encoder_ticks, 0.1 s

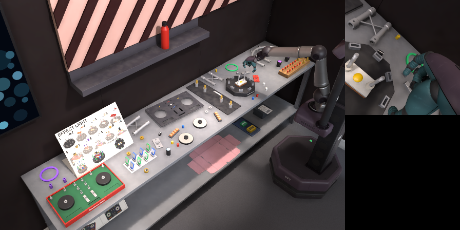R joints -35 19 -24 91 -4 34 14, 601 137 154, 3 -5 -100, 100 6 3, 42, tips 15 7 120, 15 85 120, 6 44 75, -10 41 66, -21 39 60. Torso joints 444. Base. Camera -594 1987 1588, 56 -49 -67, -67 -74 -1
1646,2267,1777,3081,2002,2436,2203,42,15,7,120,15,85,120,6,44,75,-10,41,66,-21,39,60,444,0,0,2048

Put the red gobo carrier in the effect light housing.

1909,2248,1967,3147,2210,2367,1721,31,16,16,116,15,81,120,6,44,74,-10,41,65,-21,39,59,444,0,0,2048
